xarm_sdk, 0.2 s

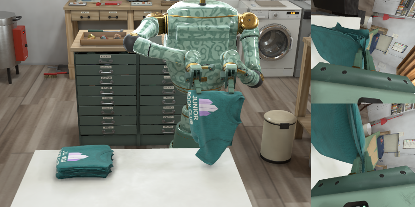R 606 -70 1110, 89 9 -46, 45 4 89, 9. L 605 72 1110, 88 -9 -46, 46 -6 89, 8. Base. Camera 2388 -286 1803, -92 2 -38, 2 100 1
right.set_servo_cartesian([606.4, -69.7, 1109.6, 117.1, -0.2, 95.6])
right.set_gripper_position(66)
left.set_servo_cartesian([604.6, 71.7, 1110.5, 117.4, -0.7, 83.7])
left.set_gripper_position(58)
base.move(0.0, 0.0, 0.0)

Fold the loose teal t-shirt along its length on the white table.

right.set_servo_cartesian([613.6, -68.1, 1120.7, 115.1, 0.0, 95.6])
right.set_gripper_position(57)
left.set_servo_cartesian([611.8, 73.3, 1121.5, 115.2, -0.5, 83.8])
left.set_gripper_position(52)
